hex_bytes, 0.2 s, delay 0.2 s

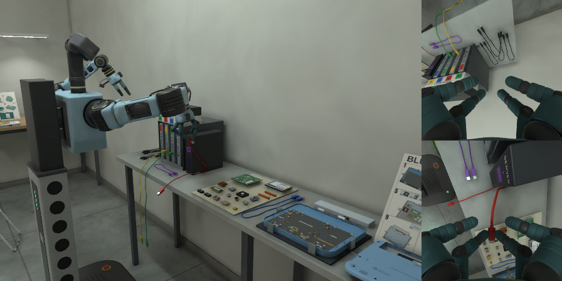R -106 347 1482, 14 98 12, 88 -18 43, 37, tips 19 -27 111, 19 26 111, -19 12 130, -19 -12 130. L -488 188 1884, 50 85 17, -32 0 95, 37, tips 19 26 111, 19 -26 111, -19 -19 131, -19 18 131. Base. Camera 1324, 0 24 97, 100 1 0

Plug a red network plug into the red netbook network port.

8228505FF71182D554ABA800800800800800800800800800800800800800800800800800800AC4800800800800800800800800800800800800800800800
